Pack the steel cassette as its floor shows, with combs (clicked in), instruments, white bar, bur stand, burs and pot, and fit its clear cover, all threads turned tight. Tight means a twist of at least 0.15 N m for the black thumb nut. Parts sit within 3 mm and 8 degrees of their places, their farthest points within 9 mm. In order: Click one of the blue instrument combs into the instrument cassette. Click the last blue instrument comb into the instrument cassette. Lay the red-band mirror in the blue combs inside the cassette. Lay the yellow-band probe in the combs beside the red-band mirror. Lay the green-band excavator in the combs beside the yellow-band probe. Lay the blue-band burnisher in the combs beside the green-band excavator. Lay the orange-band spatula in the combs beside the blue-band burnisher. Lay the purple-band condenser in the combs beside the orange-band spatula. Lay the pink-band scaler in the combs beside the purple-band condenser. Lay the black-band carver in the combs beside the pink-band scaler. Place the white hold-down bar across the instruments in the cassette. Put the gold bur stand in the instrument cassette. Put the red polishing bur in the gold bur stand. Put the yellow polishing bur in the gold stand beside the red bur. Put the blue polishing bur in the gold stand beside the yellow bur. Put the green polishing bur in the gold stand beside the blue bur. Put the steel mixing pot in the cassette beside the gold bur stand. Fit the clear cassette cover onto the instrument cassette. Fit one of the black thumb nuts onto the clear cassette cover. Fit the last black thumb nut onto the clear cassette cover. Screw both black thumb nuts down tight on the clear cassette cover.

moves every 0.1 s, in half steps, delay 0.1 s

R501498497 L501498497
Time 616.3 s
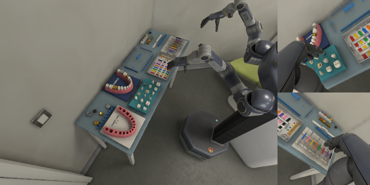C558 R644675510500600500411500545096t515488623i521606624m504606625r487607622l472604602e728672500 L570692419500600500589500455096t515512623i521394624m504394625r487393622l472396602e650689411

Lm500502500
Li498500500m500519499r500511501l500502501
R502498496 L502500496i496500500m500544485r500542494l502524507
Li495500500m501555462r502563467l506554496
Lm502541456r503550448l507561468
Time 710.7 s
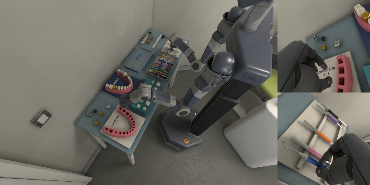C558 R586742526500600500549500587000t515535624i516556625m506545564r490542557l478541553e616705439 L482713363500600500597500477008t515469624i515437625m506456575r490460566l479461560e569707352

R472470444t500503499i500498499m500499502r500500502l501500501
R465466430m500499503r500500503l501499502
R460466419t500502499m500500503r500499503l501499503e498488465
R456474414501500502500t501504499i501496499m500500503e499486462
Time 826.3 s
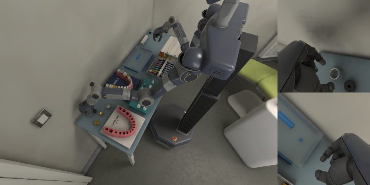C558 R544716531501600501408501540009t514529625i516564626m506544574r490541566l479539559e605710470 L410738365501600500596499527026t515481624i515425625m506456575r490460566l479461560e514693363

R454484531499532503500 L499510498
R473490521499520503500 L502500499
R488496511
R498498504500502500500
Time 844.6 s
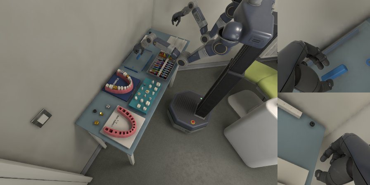C558 R595713584500600500419500558009t514529625i516564626m506544574r490541566l479539559e658708524 L504735507500600500588500452028t515475624i524432626m506431625r490460566l479461560e588695445

hold
hold
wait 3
L504498499
hold
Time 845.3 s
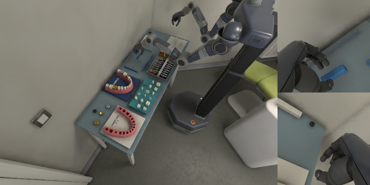C558 R595713584500600500419500558009t514529625i516564626m506544574r490541566l479539559e658708524 L505735507500600500588500452028t515475624i524432626m506431625r490460566l479461560e588695445

hold
L501500497
hold
L499506498
L498518501
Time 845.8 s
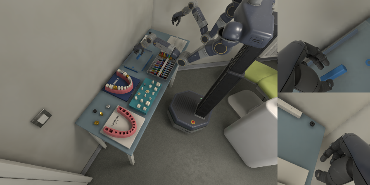C558 R595713584500600500419500558009t514529625i516564626m506544574r490541566l479539559e658708524 L505735507500600500588500452028t515475624i524432626m506431625r490460566l479461560e588695445

L498532501502502499500
L497540499
L497534499t500495500i500506500m500505500
L500520500
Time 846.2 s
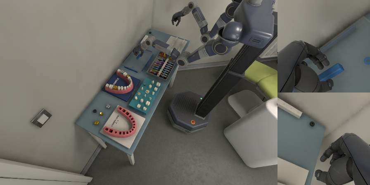C558 R595713584500600500419500558009t514529625i516564626m506544574r490541566l479539559e658708524 L504742508501600500587500451028t515475624i524432626m506431625r490460566l479461560e587695445

L502508499t500495500i500506500m500505500
Lt500496500i500506500m500505500
Lt500496500i500506500m500505500
Lt500495500i500506500m500506500
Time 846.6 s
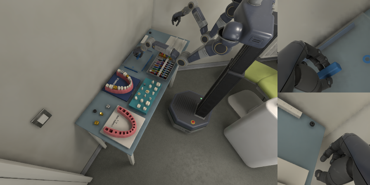C558 R595713584500600500419500558009t514529625i516564626m506544574r490541566l479539559e658708524 L504745508500600500587500451017t515470625i524439626m506437626r490460566l479461560e587695445

Lt500500499i500501500m500506500
Lt500494498i499504498m500502498r500500499
Lt501486496i498508497m500504497r500500497l500500498
Lt502478493i498510496m500507496l501500497
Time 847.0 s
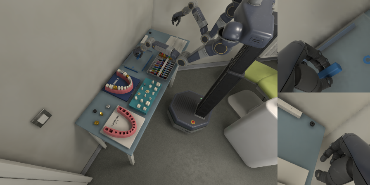C558 R595714584500600500419500558009t514529625i516564626m506544574r490541566l479539559e658708524 L504745508500600500587500451013t515470625i524442626m506442626r490460566l479461560e587695445

Lt502478492i498510496r500500497
L501498497t502479493i498511496m499508496r500500497l501499497
L501490497r500500497
L501478497m499509496r500500497l500500498
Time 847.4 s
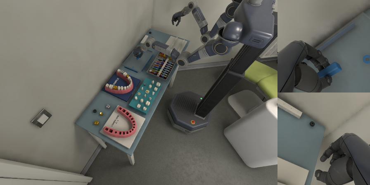C558 R595713584500600500419500558009t514529625i516564626m506544574r490541566l479539559e658708524 L504745508500600500587500451011t515467624i524442626m506441625r490460562l479461556e587695445

L500466500r500500497l500500498
L500464500
L502470499i498512496r500499497l500499498
hold
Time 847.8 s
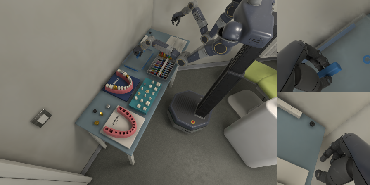C558 R595713584500600500419500558009t514529625i516564626m506544574r490541566l479539559e658708524 L504740508500600500587500451011t515467624i524441626m506441625r490460559l479460554e587695445

hold
Lr500499499l500499499
hold
L507492496
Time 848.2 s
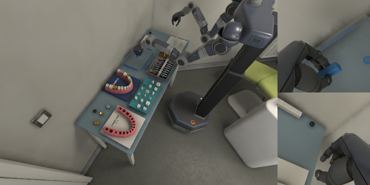C558 R595714584500600500419500558009t514529625i516564626m506544574r490541566l479539559e658708524 L504738508500600500587500451011t515467624i524442626m506441625r490459557l478459552e587695445

L518482490r499499499l500499499
L535470484
L555456475
L574448467500498500500
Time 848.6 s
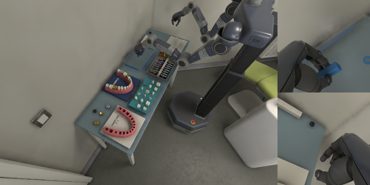C558 R595714584500600500419500558009t514529625i516564626m506544574r490541566l479539559e658708524 L507735506500600500587500451011t515467624i524442626m506441625r490458556l478458551e590697444

L587450461
L595460458
L600472454
L603484452
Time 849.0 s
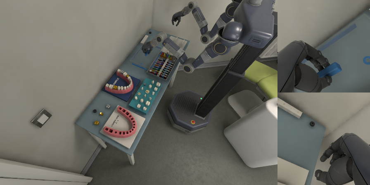C558 R595713584500600500419500558009t514529625i516564626m506544574r490541566l479539559e658708524 L525725499500600501588501452011t514467624i524442626m506441625r490458556l478458551e601705436

L603490452501498497500
L600498454
L590508458
L571520466
